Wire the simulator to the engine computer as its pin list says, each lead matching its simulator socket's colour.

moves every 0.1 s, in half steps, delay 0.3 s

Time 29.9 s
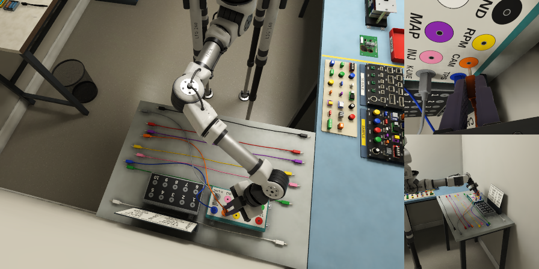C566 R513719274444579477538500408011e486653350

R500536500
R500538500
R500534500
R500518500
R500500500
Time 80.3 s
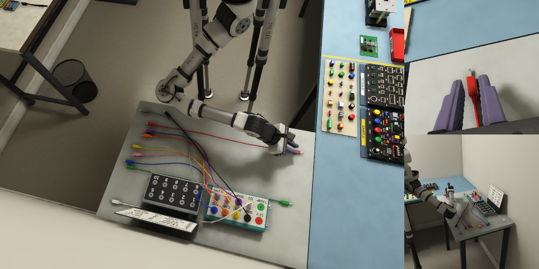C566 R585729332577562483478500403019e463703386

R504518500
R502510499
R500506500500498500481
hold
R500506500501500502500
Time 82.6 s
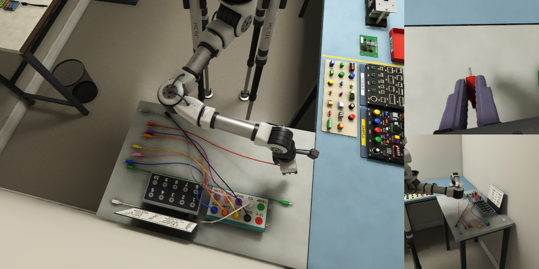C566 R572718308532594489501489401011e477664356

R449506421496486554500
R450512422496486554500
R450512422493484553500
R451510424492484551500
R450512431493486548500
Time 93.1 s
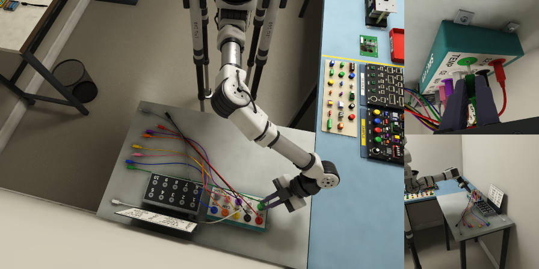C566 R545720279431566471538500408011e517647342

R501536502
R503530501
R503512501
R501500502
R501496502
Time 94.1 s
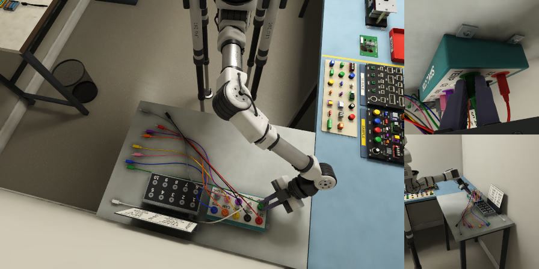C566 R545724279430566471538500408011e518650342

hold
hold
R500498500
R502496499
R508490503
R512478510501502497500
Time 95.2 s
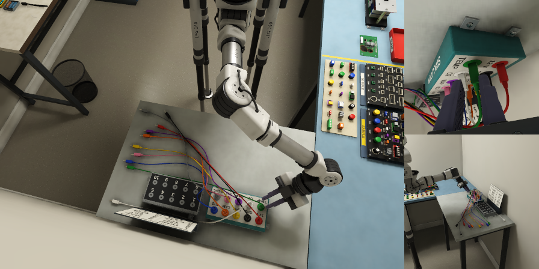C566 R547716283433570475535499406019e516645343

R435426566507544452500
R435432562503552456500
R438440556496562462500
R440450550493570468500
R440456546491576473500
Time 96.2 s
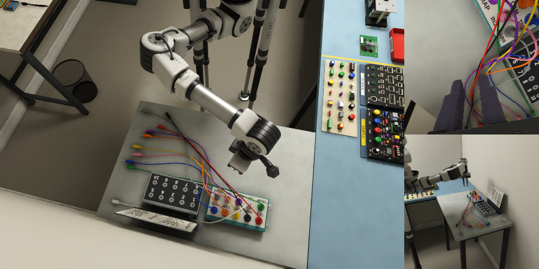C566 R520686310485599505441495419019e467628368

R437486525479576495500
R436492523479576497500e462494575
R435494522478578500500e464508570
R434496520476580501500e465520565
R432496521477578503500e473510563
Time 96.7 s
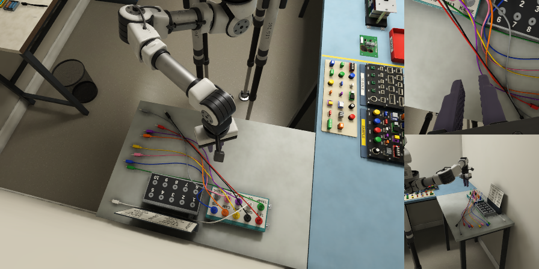C566 R503679319497600493403495478019e450625391

R430496522477578503500e482492563
R430494522479578506500e490486552
R426496522481578512500e491502531
R420498520484578517500e499494516
R419498521488578522500e509474504
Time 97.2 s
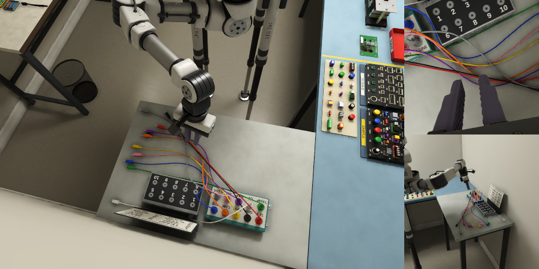C566 R485678325484596478413497549019e442627409

R420496523492578524500
R420496523492578524500
R422496524492576524500
R427496524492572524500
R439496522493560521500
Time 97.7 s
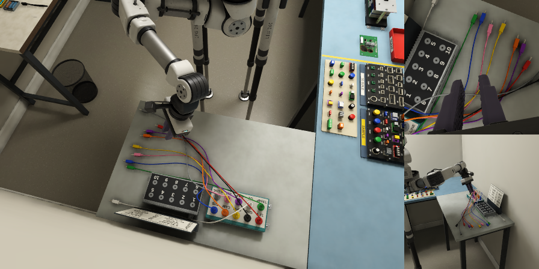C566 R464677331454588489467495594019e443622413

R458498514494542514500
R477498507497524508500
R490498503499510503500
hold
hold
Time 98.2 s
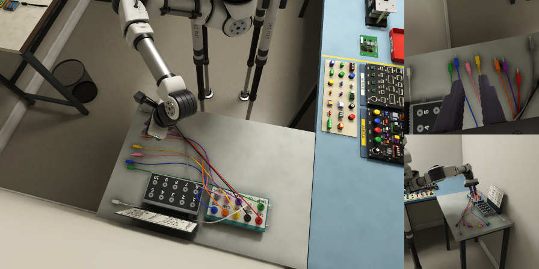C566 R448677336440579513522500598019e447617408

R490512494501498502500
R478526487501496506503
R461546475501492511500
R448564468503490514500
R444582465503490514500
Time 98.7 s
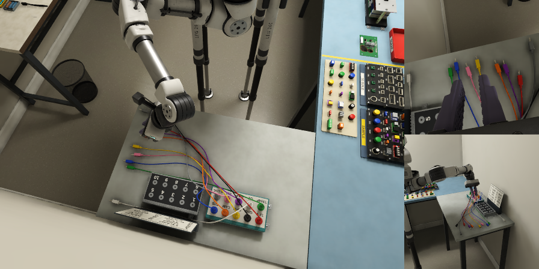C566 R447678335439578513522500598019e447617408

R448594468503490514500
R455602473502490513500
R461604477500492513500
R466602477499492512500
R467598479501492511500
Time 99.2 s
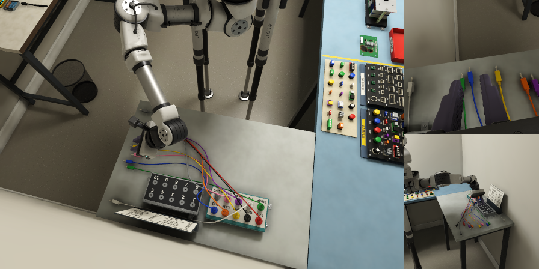C566 R433698327429570510514500599022e445626401

R470586481502492508500
R477570485501494506500
R484550490500496504500
R490530494
R494514496
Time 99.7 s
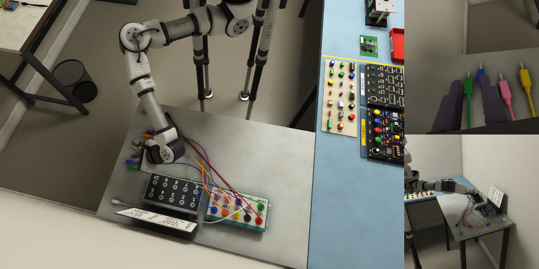C566 R424724321422563506507500600022e445644392

R497504499
hold
hold
R503508492
R506516486501502502500
R505524488
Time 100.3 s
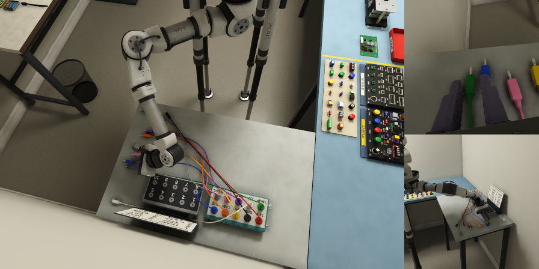C566 R423728320422562505507500600022e445647391

R502524495500502500500
R495516498
R488508499
R479502502
R474502506
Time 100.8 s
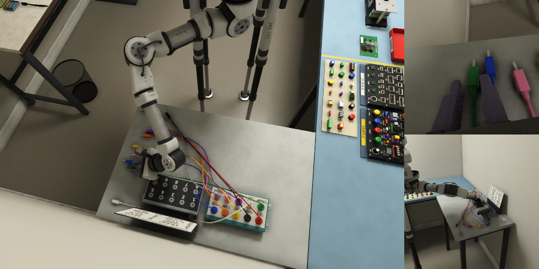C566 R423733318421561507508500600022e446650387

R482506505
R492512502
R498514501
hold
R498514501
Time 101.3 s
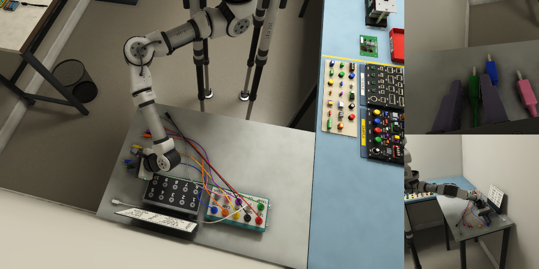C566 R419734319421562507508500600022e445651389

hold
hold
R498510501
R498506501498500496478
hold
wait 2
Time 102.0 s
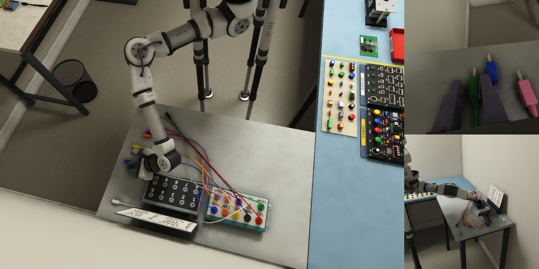C566 R419734319421561507508499600022e446651388

hold
R498502501
hold
hold
R503494501498502496500
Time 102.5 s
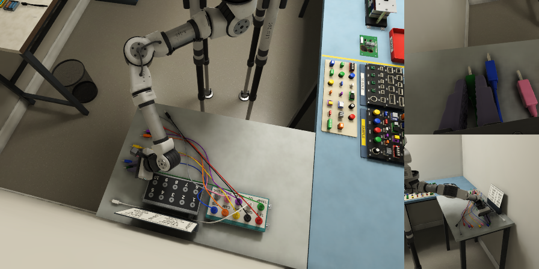C566 R419734319422562507508500600011e445651389

R509484500495504491500
R520468499492506484500
R532458497488510477500
R547454492484514468500
R560458485480516461500
R572462479480518456500
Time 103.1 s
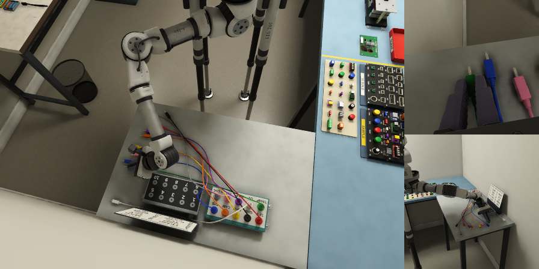C566 R422729319427568506512503599011e444649391

R580466476478518453500
R584466471478520453500
R581466470477520454500
R581476466477520454500
R580486459476518452500
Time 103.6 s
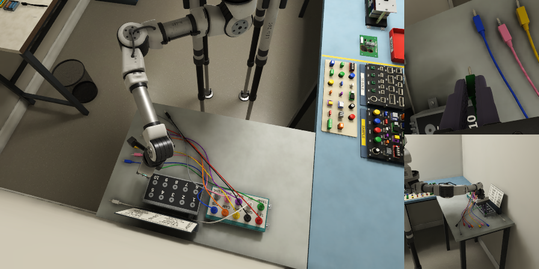C566 R440718314458591500530514594011e441647398

R577500452478518453500
R574508447478518453500
R574512442477520454500
R572512443477520454500
R570512442477518455500
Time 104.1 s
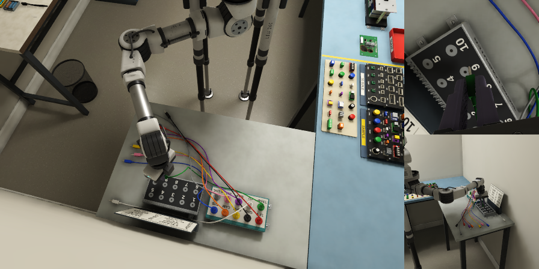C566 R461714303498599484552514584011e440655400

R566512444478516457500
R556512451481514463500
R544510458485512470500
R529508469489510479500
R520506481494506488500
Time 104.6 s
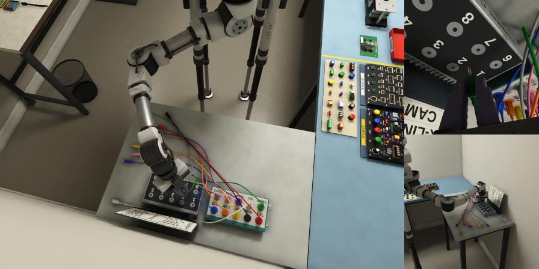C566 R479717288533587462570505572011e442672398

hold
hold
R500500500
hold
R499502498
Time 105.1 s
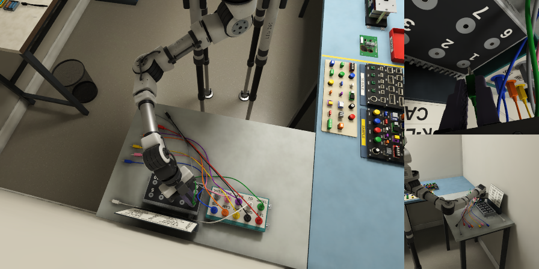C566 R484718282541579454574500567011e445680397

R496504496
R495506494
R495508494
R496510497
R497512499
R497514499
hold
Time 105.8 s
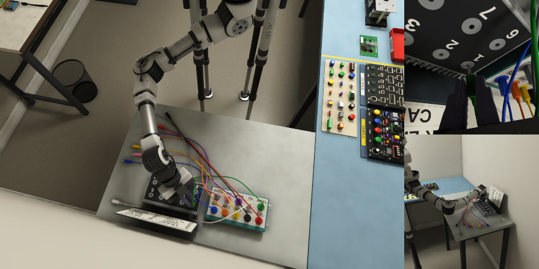C566 R483719281542579455574500567011e445681396

hold
R497508499
R497504499
R496498502
R495496503
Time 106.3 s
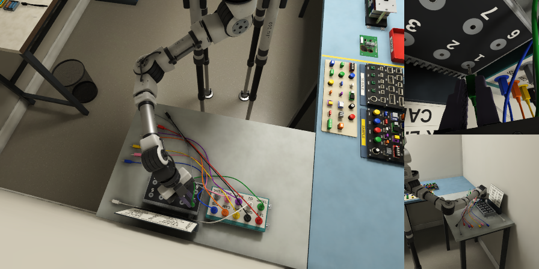C566 R483719281542578454574500567011e445681396

R496494502
hold
hold
hold
R501504502
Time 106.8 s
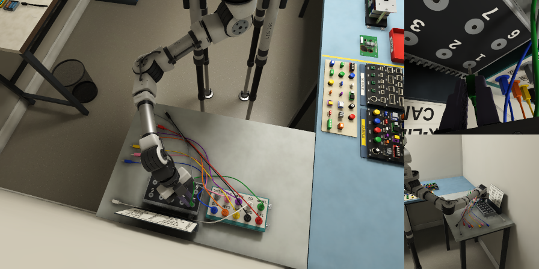C566 R483718281541579455574500567011e445680396

R501508502
R501510502
R501510502
hold
hold
hold
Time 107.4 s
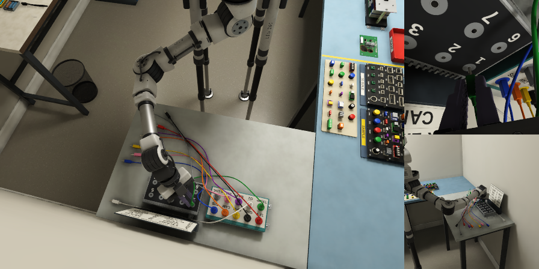C566 R483720282541579454574500567011e445681396

R500512500
R501522502
R501532502
R501536502
hold
R501524502
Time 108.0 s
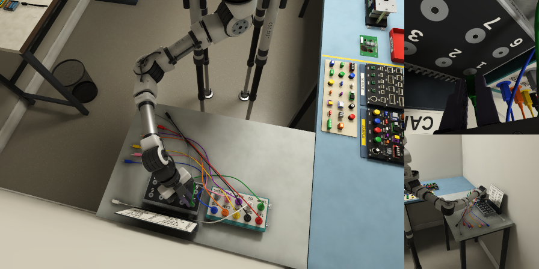C566 R483721282541578454574500567011e445682397

R503512501
R503500501
R503498501
hold
hold
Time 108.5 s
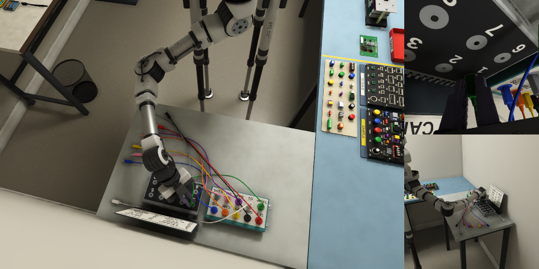C566 R483723282542578453574500567011e445683398

R501498502500500500510
R501498502500500500508
hold
R501498502502498499500
hold
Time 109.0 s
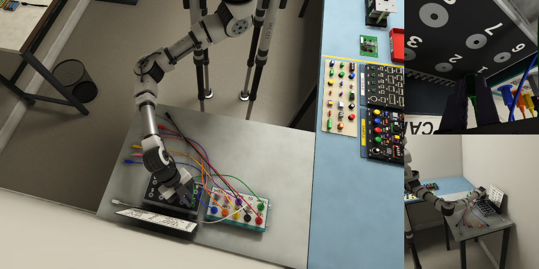C566 R483723282541579454575501567011e445682397

R499498498
R498494501
R496488504
R488478513501500502500
R480468523503498505500
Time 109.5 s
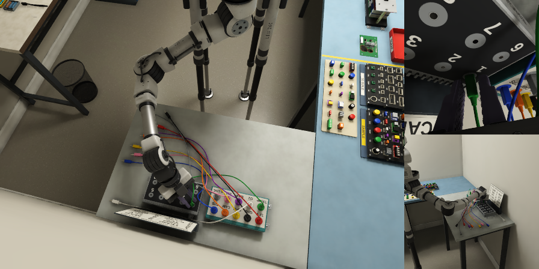C566 R483722282541579454574500567019e445682397

R472468541506496512500
R461476560512492523500
R455486574519486533500
R450490583523484542500
R447494590525482546500
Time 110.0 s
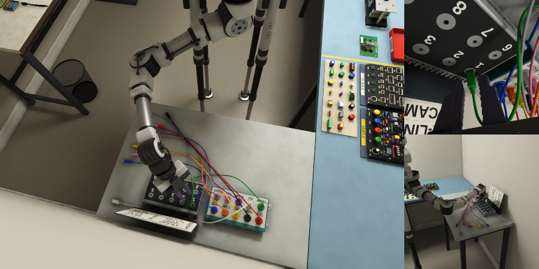C566 R477716291535585459572504570019e441675402

R446494592525482546500
R447496590526482547500
R448500587526482547500e495444521
R451504585526482547500e496450520
R452508582525484546500e499450516
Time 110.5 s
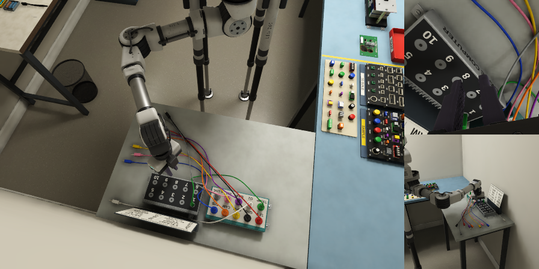C566 R465714312506598480558513580019e437660408

R455508579525484546500e503448510
R456510578526482547500e506450504
R457510575525482546500
R459512574524484544500
R461518569523486542500
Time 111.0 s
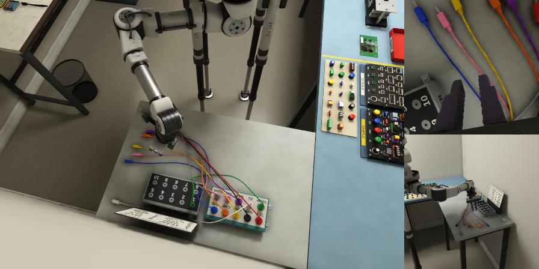C566 R451716336462592502537513592019e437643414

R466528562521486537500
R470538556518488531500
R475544548516490528500
R481538539512492523500
R487528527507494514500
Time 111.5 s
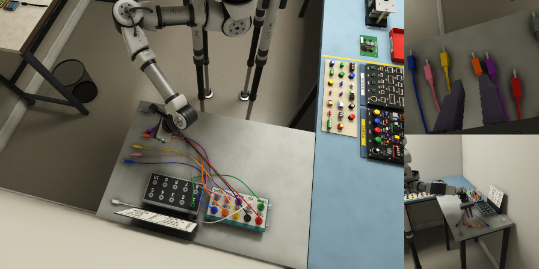C566 R442721352433574511521505598019e438638413

R492514515505496509500
hold
R500502500
hold
hold
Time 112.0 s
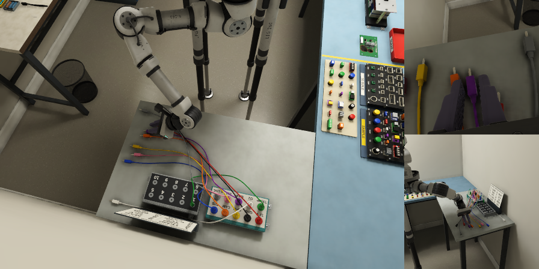C566 R438729360422561512515500599019e438641410

R507506496
R513512491500502500500
R515520490
R510524493
R502520499
R496512502
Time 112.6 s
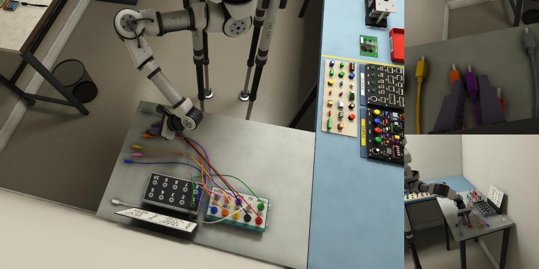C566 R439730359422561512516500599019e439642408

R487506502
R478502505
R471502505
R471504505
R481508503
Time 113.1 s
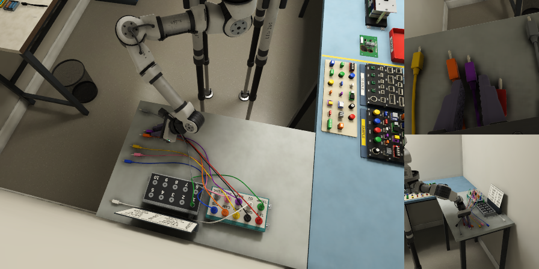C566 R440734358422561513516500599019e439645406

R490512503
hold
R496512502502500499481
hold
hold
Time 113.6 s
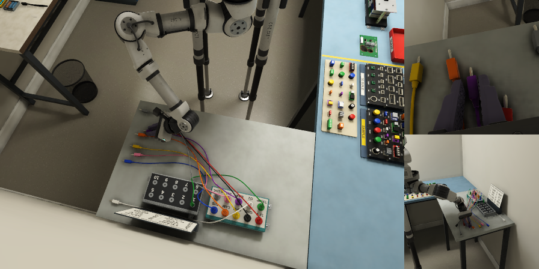C566 R435734359422561512516501599019e438644409

hold
R495512503503502496500
hold
hold
hold
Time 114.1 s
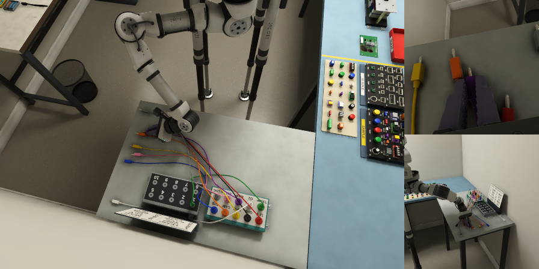C566 R435734358421561511515502599011e438645409

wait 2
R499504503502502495500
R504494498499504489500
R512478487493508481500
R520460474487510475500
R530452458483512471500
R541454443479514463500
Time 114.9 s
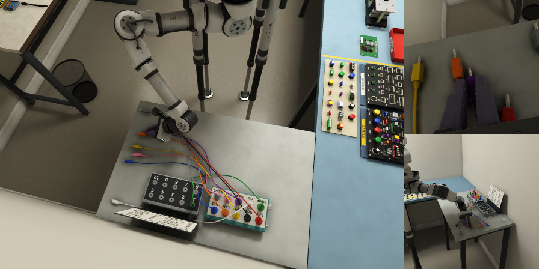C566 R435733358425565513518501598011e438644410

R553458431477516458500
R558458424476516456500
R561458420475518454500
R562460419475518454500
R561470420475518454500
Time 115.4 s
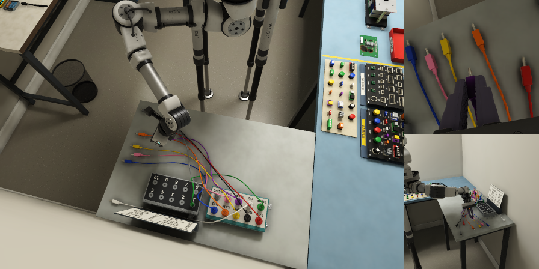C566 R446721344451587507532511594011e437641416

R561482422475516454500
R560498423475518454500
R560508423475518454500
R561514425475518454500
R559514426473518455500
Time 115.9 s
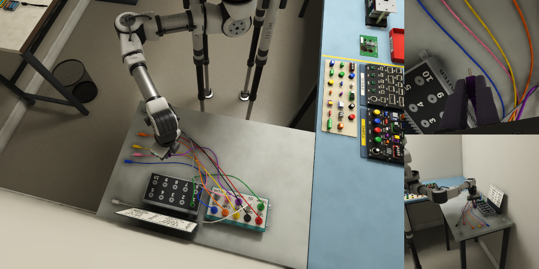C566 R462713323490599490552514584011e437650413

R555512427474516457500
R555512432477516458500
R549514442480514465500
R541514452484512472500
R529510468488508481500
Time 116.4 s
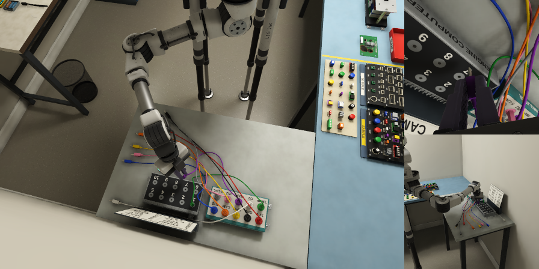C566 R477715303526591467569507572011e438668409

R517506480492504488500
hold
R504500498499500498500
hold
hold
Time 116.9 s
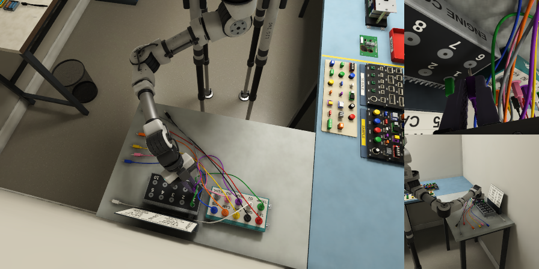C566 R485718293540580454575500566011e441681407

R500506500
R501510502
R501510502
R501510502
R500510500
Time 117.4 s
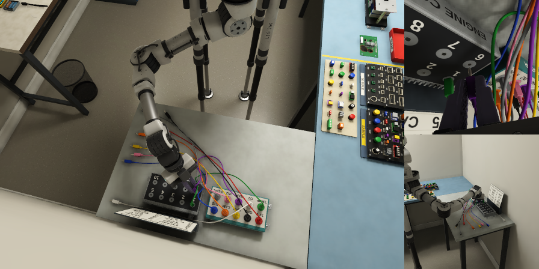C566 R485719293540579454575500566011e441681407

R500508500
hold
hold
hold
R500512500
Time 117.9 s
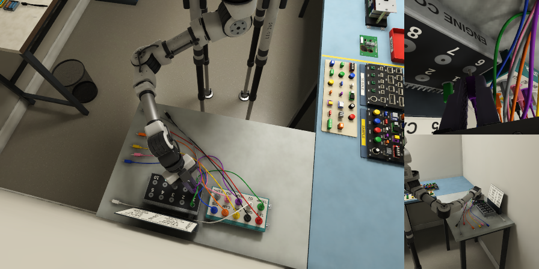C566 R486720293540579454575500566011e441682407

R500524500
R501534502
R501536502
R501536502
R500526500
R501510502
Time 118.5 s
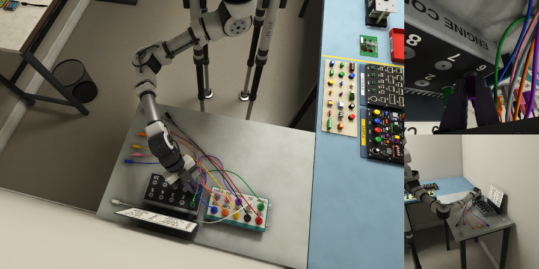C566 R486722293541578453575501566011e442684408

R501500502
R501496502
hold
hold
R501496502500500500510
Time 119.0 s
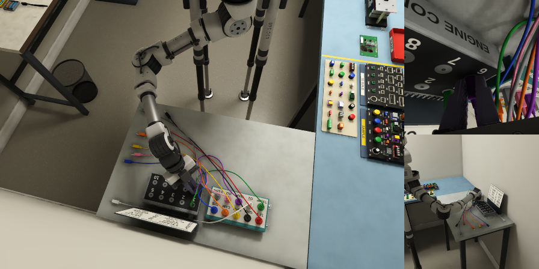C566 R486723293540579454575500566011e442684408

R501496502500500500508
hold
hold
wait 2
R498496501
R496490504
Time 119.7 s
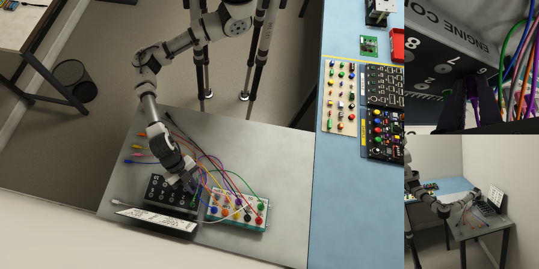C566 R486723293540579454575500566019e442683407

R490480512501500502500
R485470523504498503500
R478468540510498511503
R472474561517496521500
R468484579522492529507
